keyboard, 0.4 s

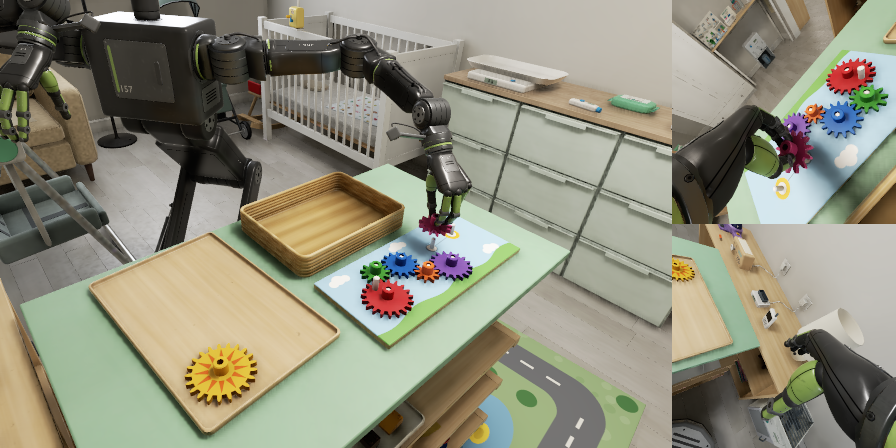R -538 320 787, 0 100 0, -18 0 -98, 96, tips 15 -12 123, 21 106 124, 4 106 125, -13 107 122, -28 104 102. L 246 501 800, -1 100 -1, -40 0 92, 15, tips 14 -30 124, 23 -61 125, 5 -60 125, -10 -43 56, -22 -42 51. Camera 605, 3 55 83, 100 -5 0

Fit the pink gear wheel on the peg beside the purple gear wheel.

L> d4 f15 w2 x15
